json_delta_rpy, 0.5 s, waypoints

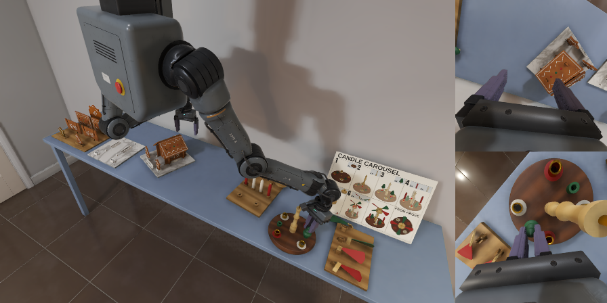R 386 -537 866, -18 5 -98, 28 96 0, 17. L 310 205 1039, 0 0 -100, -48 88 0, 94. Base. Camera -362 -747 1755, 58 56 -59, 71 -70 4

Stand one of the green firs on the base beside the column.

{"right": {"position": {"x": -0.7, "y": 0.6, "z": -1.0}, "rotation": {"roll": -0.2, "pitch": -0.3, "yaw": 0.0}, "grip": 0.34}, "left": {"position": {"x": 0.0, "y": 0.7, "z": 0.4}}, "base": {"forward": 0.1, "left": 0.1, "turn_left": 0.0}}
